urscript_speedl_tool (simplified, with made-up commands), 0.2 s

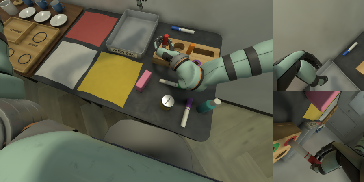R 96 342 353, 19 10 98, -98 0 19, 14, tips 13 26 105, 18 52 105, 3 53 105. L 10 282 501, 15 98 9, -39 14 -91, 30, tips 13 -18 104, 17 -61 105, 3 -61 105. Base. Head 17 57. Camera 483, -5 93 37, 100 6 0

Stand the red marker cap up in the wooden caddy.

right: speedl(in_tool([0.054, 0.000, 0.005, 0.00, 0.00, 0.00]), a=5)
right: rq_move(254)
right: set_thumb([0.000, 0.000, 0.000])
right: set_index([0.000, 0.000, 0.000])
right: set_middle([0.000, 0.000, 0.000])
left: speedl(in_tool([0.000, 0.000, 0.000, 0.00, 0.00, 0.00]), a=5)
left: rq_move(159)
left: set_thumb([0.000, 0.000, 0.000])
left: set_index([0.000, 0.000, 0.000])
left: set_middle([0.000, 0.000, 0.000])
set_base([0.000, 0.000, 0.00])
set_head([0.00, 0.00])
